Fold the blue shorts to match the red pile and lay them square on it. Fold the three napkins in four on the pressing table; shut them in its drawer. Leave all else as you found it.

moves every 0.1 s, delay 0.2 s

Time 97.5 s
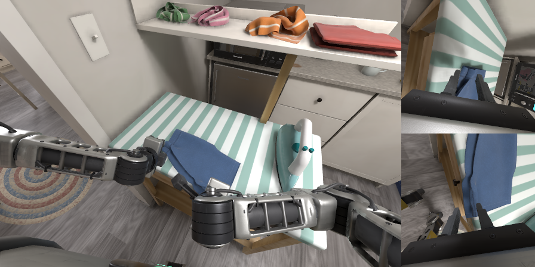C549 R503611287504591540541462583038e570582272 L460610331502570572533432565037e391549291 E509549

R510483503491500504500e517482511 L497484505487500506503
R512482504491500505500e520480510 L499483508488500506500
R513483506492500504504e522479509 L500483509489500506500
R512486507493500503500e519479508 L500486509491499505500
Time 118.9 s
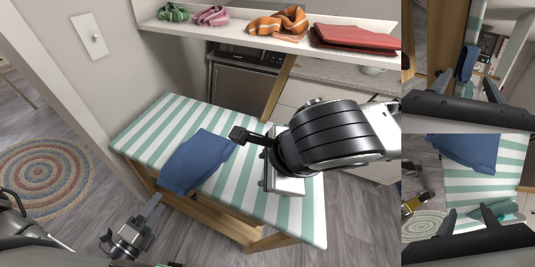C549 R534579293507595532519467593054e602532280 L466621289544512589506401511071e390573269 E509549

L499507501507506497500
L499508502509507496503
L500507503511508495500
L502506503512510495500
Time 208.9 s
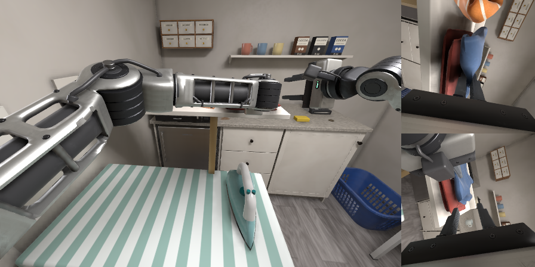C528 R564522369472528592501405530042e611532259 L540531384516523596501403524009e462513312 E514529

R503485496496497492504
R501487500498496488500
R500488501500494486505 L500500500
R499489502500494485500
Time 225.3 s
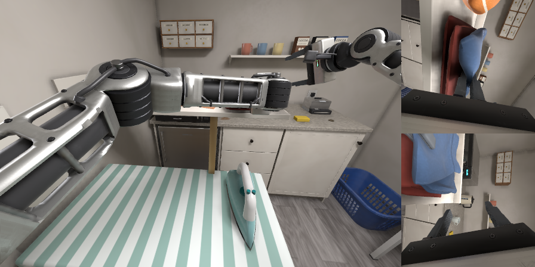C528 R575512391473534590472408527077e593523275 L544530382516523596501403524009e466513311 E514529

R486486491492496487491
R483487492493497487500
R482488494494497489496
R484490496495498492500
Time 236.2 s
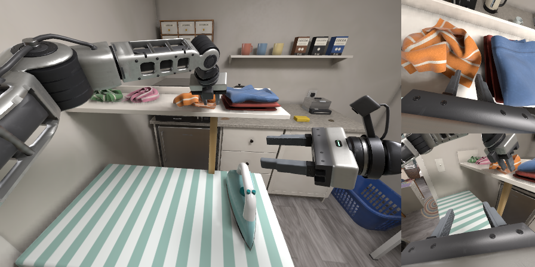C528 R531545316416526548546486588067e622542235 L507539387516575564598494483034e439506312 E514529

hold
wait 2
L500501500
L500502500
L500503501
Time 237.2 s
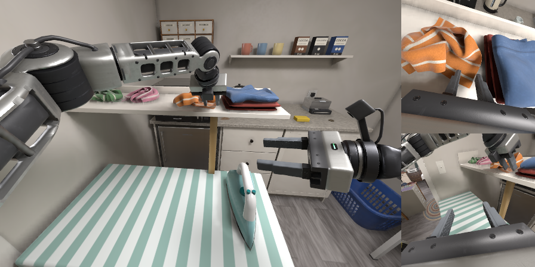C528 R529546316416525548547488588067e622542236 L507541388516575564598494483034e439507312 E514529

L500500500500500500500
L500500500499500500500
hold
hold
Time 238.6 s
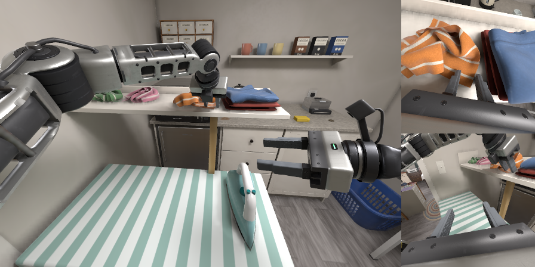C528 R529546316416525548547488588067e622542236 L508542387516575564597500475034e439507312 E514529

hold
hold
hold
hold
L501503501
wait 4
L501504501
hold
hold
hold
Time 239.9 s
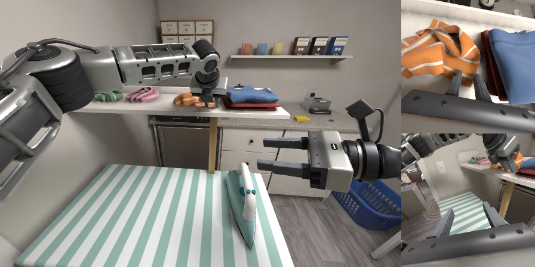C528 R529545316416525548547488588067e622542236 L508542388516575564597500475028e439507313 E514529

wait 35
L500504501499500500492
hold
hold
hold
L501504501499500499496
hold
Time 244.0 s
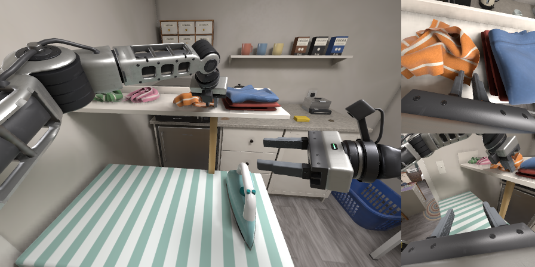C528 R529546316416525548547488588067e622542236 L508542388516575564597500475020e439507313 E514529

L501504500499500500495
hold
L501504501
hold
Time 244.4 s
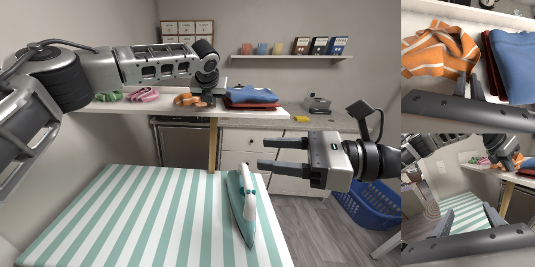C528 R529546316416525548547488588067e622542236 L508542388517575564597500475012e439508313 E514529

hold
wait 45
L501504500500500500495
hold
hold
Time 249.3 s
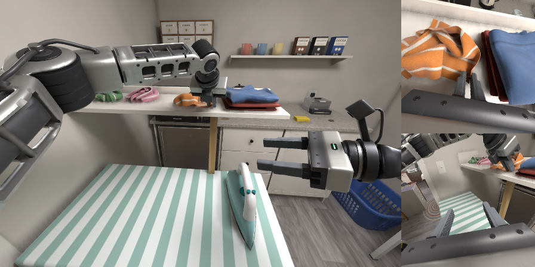C528 R529546316416525548547488588067e622542236 L508542388516575564597500475012e440508313 E514529

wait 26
L501504501
hold
hold
hold
hold
hold
hold
L500504500
hold
hold
hold
hold
L501504501
hold
hold
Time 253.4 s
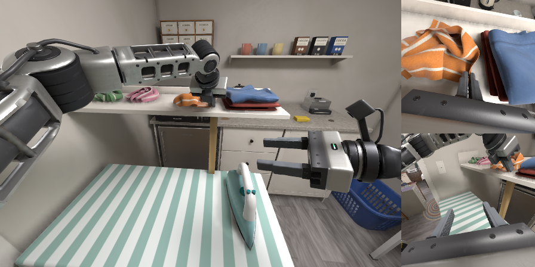C528 R529546316416525548547488588067e622542236 L508542388517575564597500475004e439508313 E514529

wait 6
L500504500
hold
hold
hold
L501504501
hold
hold
hold
L499499500
L498492499
L495482497499500500495
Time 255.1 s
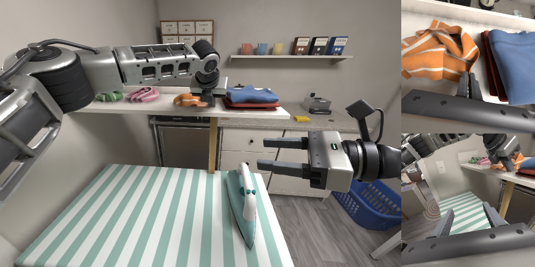C528 R529546316416525548547488588067e622542236 L508542388517575564597500475004e439508313 E514529

L493474495
L492471494
L492469494
L491468494502501500500
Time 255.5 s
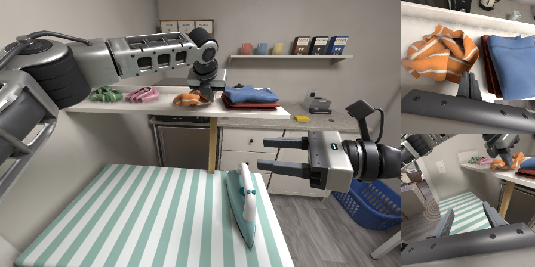C528 R529545316416525548547488588067e622542236 L506535386516576563597500475002e438505311 E514529

L490467494503501499500e491485492
L490467493504501499500
L490466492504501499500
L490467492504501499500
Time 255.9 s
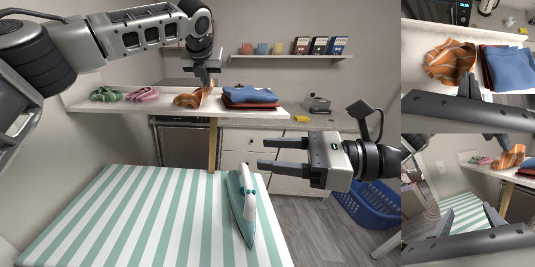C529 R529546316416525548547488588067e622542235 L502521384518574565597500474002e435499308 E514529

L489468491504502499500
L488470490504502499500
L488472490503501499500
L487476489503501499500e487491490
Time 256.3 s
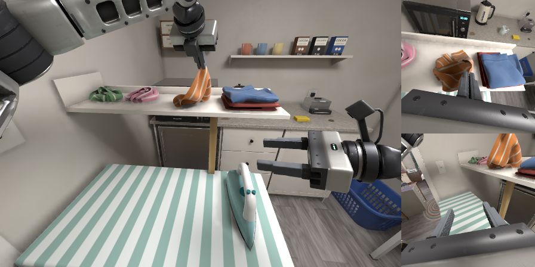C528 R529546316416525548547488588067e622543236 L497506380520569569596500472002e430495305 E514529

L486479487503502499500
L484481483502503499500
L483483480500503500500
L483484477500503500500
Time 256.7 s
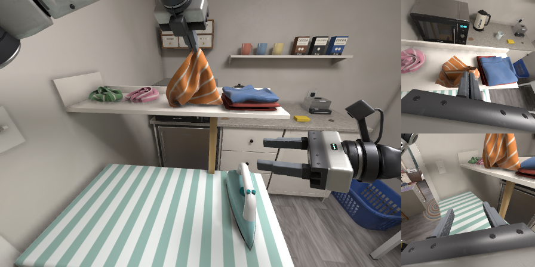C528 R529546316416525548547488588067e622543236 L492495375523565572595500470002e424491301 E514529

L482486474500503500500
L481488472500504500500
L482491472499504500500e479499486
L484495473498503501500
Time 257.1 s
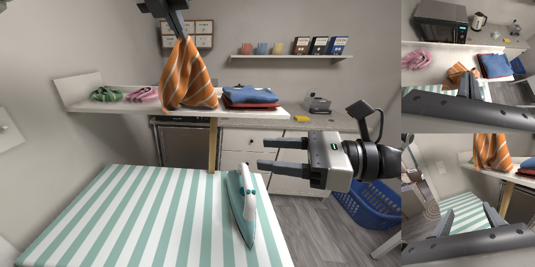C528 R529546316416525548547488588067e622543235 L484488365526565572594500466002e415491296 E514529

L485499473498503501500
L486504474497504501500
L486510474495504502500
L487514474494504503500
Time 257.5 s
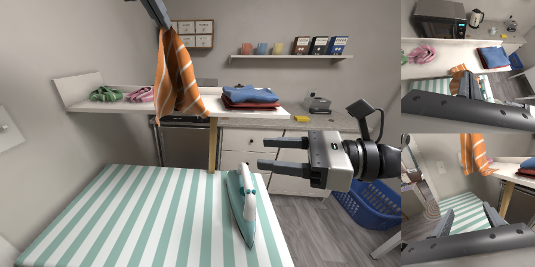C528 R529545316416525548547488588067e622542236 L476485352530566569592500461002e406491291 E514529

L489518474495503503500
L490521475495503502500e482509491
L491522477495503502500
L493519482496503502500
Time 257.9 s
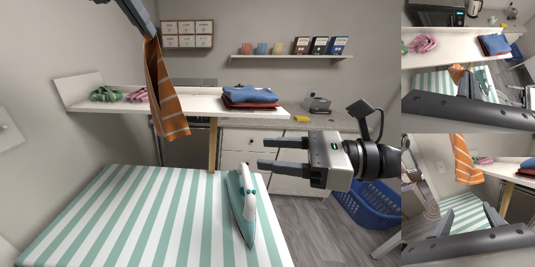C528 R529545316416525548547488588067e622542236 L471491341531571563590500456002e399495288 E514529

L496514488
L498507495
L500502498499501500500
hold
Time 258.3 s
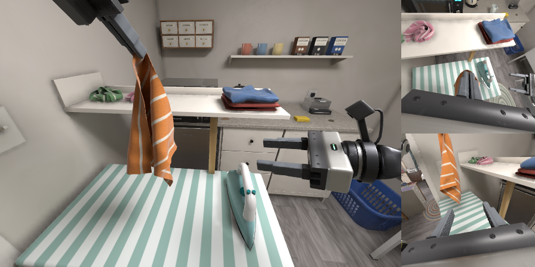C528 R529546316416525548547488588067e622543235 L467499333531575558588500452002e393499285 E514529

L500500501500500500500
hold
L500500500
hold
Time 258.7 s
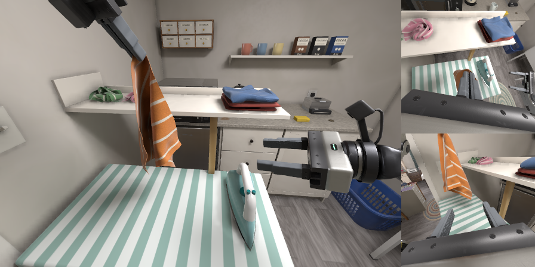C528 R529546316416525548547488588067e622543236 L467500332532576557588500452002e393500285 E514529

hold
hold
hold
hold
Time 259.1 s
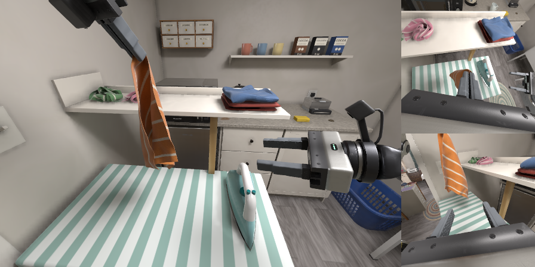C528 R529546316416525548547488588067e622543235 L467500332531576557588500452002e393500285 E514529

hold
hold
hold
hold
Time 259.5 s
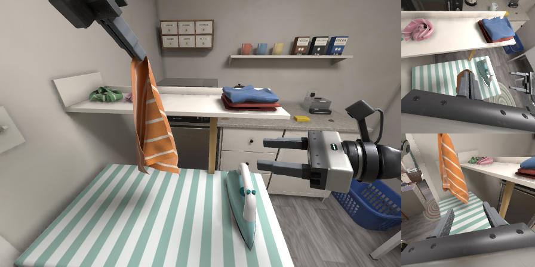C528 R529546316416525548547488588067e622543235 L467500332532576557588500452002e393500285 E514529

hold
hold
hold
hold
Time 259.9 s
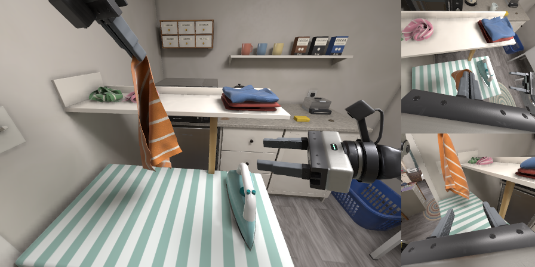C528 R529546316416525548547488588067e622543235 L467500332532576557588500452002e393500285 E514529

hold
hold
hold
hold
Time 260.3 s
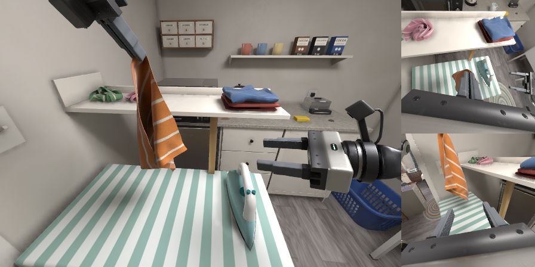C528 R529546316416525548547488588067e622543235 L467500332532576557588500452002e393500285 E514529

hold
hold
hold
hold
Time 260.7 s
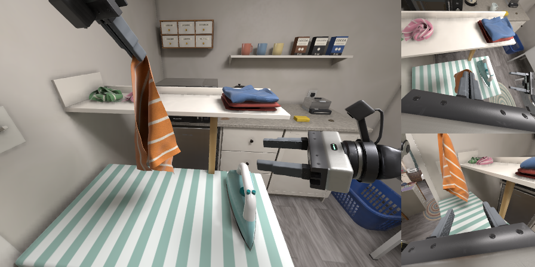C528 R529546316416525548547488588067e622543236 L467500332531576557588500452002e393500285 E514529

hold
hold
hold
hold
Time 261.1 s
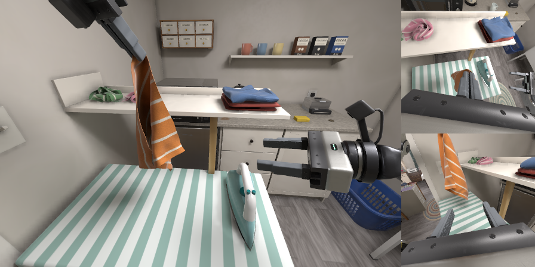C528 R529546316416525548547488588067e622543236 L467500332531576557588500452002e393500285 E514529

hold
hold
hold
hold
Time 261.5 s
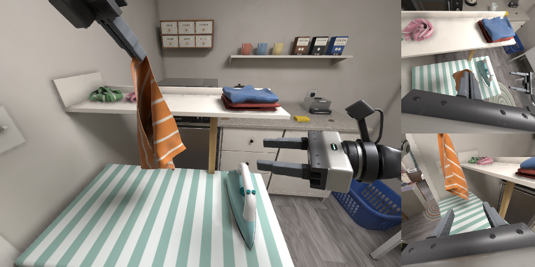C528 R529546316416525548547488588067e622543236 L467500332532576557588500452002e393500285 E514529

hold
hold
hold
hold
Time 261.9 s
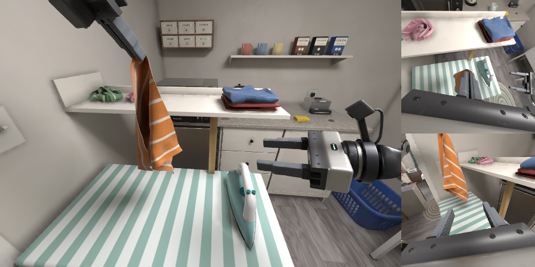C528 R529546316416525548547488588067e622543236 L467500332532576557588500452002e393500285 E514529

hold
hold
hold
hold
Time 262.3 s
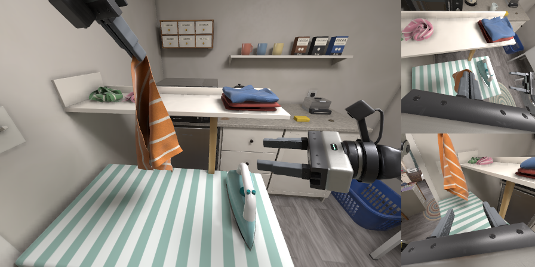C528 R529546316416525548547488588067e622543235 L467500332532576557588500452002e393500285 E514529

hold
hold
hold
hold
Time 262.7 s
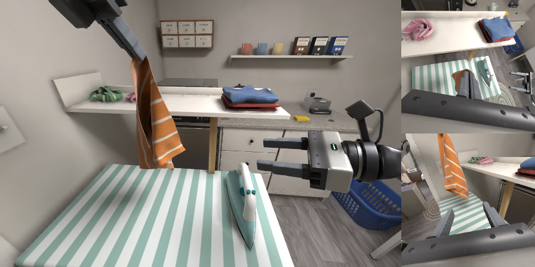C528 R529546316416525548547488588067e622543236 L467500332531576557588500452002e393500285 E514529

hold
hold
hold
hold
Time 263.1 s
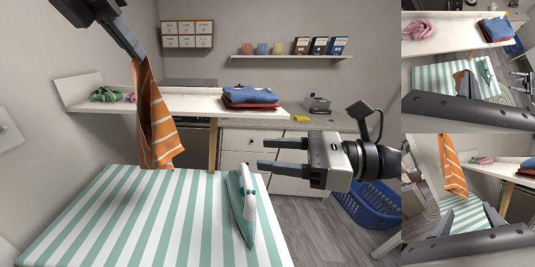C528 R529546316416525548547488588067e622543236 L467500332532576557588500452002e393500285 E514529

hold
hold
hold
R497500504500497500500
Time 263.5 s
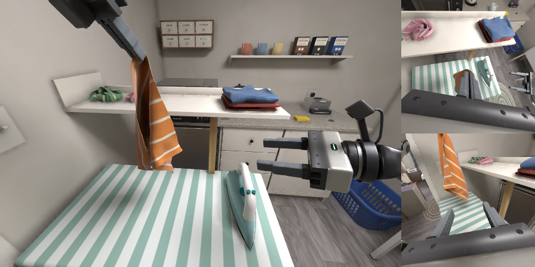C528 R529546316416525548547488588067e622543236 L467500332532576557588500452002e393500285 E514529

R493500508499494501496
R487500511498491502500
R483500513498489502497
R480501514499487503500
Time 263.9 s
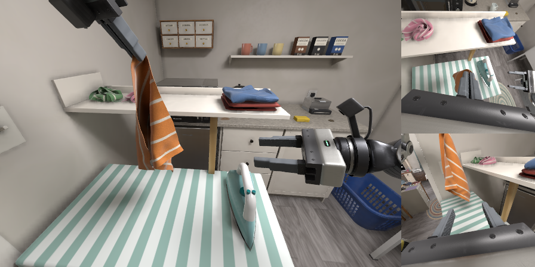C528 R527546318413524542541490591063e621544239 L467500332531576557588500452002e393500285 E514529

R478501514498485503497
R477500512498485503500
R476500509498485503500
R476501507498485503500e474505530
